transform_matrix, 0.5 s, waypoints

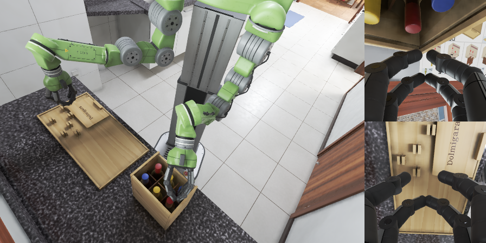R 464 -479 205, 0 0 -100, -96 28 0, 34, tips 18 -26 147, 18 24 147, -18 5 145, -18 -5 144. L 670 115 261, 72 22 -66, -23 97 7, 4, tips 18 8 147, 18 -12 147, -18 -7 147, -18 7 147. Base. Camera 890 113 874, -63 -11 -77, -34 93 15
right matrix: -0.283 -0.959 -0.002 0.464 -0.959 0.283 -0.002 -0.479 0.002 0.002 -1.000 0.205; gripper: 0.034; thumb: 0.018 -0.026 0.147; index: 0.018 0.024 0.147; middle: -0.018 0.005 0.145; ring: -0.018 -0.005 0.144
left matrix: -0.657 -0.226 0.719 0.670 -0.095 0.971 0.218 0.115 -0.748 0.074 -0.660 0.261; gripper: 0.004; thumb: 0.018 0.008 0.147; index: 0.018 -0.012 0.147; middle: -0.018 -0.007 0.147; ring: -0.018 0.007 0.147
base: 0.000 0.000 0.000

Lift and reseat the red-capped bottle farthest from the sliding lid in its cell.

right matrix: -0.283 -0.959 -0.002 0.464 -0.959 0.283 -0.001 -0.479 0.002 0.002 -1.000 0.205; index: 0.018 0.025 0.147; middle: -0.018 -0.025 0.125; ring: -0.018 0.025 0.125
left matrix: -0.616 -0.365 0.698 0.681 -0.239 0.931 0.277 0.103 -0.751 0.004 -0.660 0.255; gripper: 0.000; thumb: 0.018 -0.003 0.143; index: 0.018 0.002 0.142; middle: -0.018 0.005 0.142; ring: -0.018 -0.005 0.142
